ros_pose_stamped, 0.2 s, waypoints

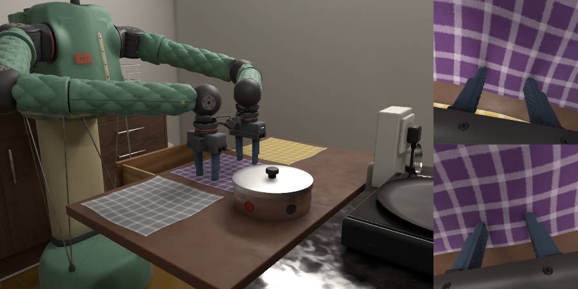R 865 -97 797, 0 0 -100, 100 -1 0, 50. L 866 92 797, 0 0 -100, -100 0 0, 50. Base. Camera 1535 -809 1146, -64 72 -26, 75 66 -2
right_pose: {position: {x: 0.8650, y: -0.0969, z: 0.7966}, orientation: {x: -0.709, y: -0.705, z: 0.001, w: 0.001}}
right_gripper: {position: 0.0496}
left_pose: {position: {x: 0.8658, y: 0.0917, z: 0.7969}, orientation: {x: -0.706, y: 0.708, z: 0.001, w: 0.001}}
left_gripper: {position: 0.0497}
base: {forward: 0.0000, left: 0.0000, turn_left: 0.000}

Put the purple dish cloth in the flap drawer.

right_pose: {position: {x: 0.8648, y: -0.0970, z: 0.7908}, orientation: {x: -0.706, y: -0.708, z: 0.001, w: 0.000}}
left_pose: {position: {x: 0.8656, y: 0.0918, z: 0.7908}, orientation: {x: -0.706, y: 0.708, z: -0.002, w: -0.002}}
base: {forward: -0.0008, left: 0.0001, turn_left: 0.000}
